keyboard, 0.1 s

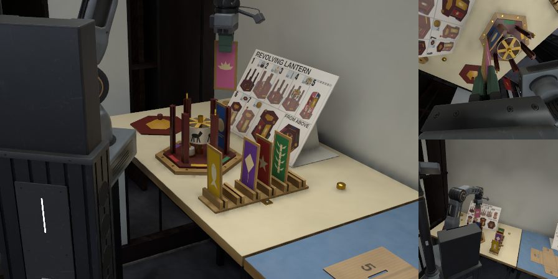R 57 315 1521, 1 100 0, -24 1 -97, 3. Base. Camera 1449, 1 37 93, 100 -2 0

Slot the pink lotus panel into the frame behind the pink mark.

> a19 r1 w3 q3 x3
